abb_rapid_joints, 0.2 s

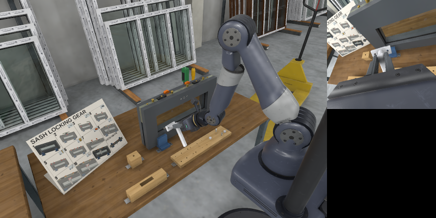R joints -20 44 123 0 -42 11, 493 158 963, 77 28 -57, 23 -96 -16, 19. Torso joints 588. Base. Camera -145 659 1629, 68 -46 -57, -59 -81 -6
MoveAbsJ [-20.0,44.1,123.1,0.3,-42.5,11.1], vmax, fine, tool0;
g_MoveTo 19.0;
Set_torso [587.9];
Set_base [0.0,0.0,0.0];

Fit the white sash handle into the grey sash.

MoveAbsJ [-14.4,47.9,126.6,0.8,-57.4,8.1], vmax, fine, tool0;
g_MoveTo 0.0;
Set_base [0.1,-0.2,0.0];
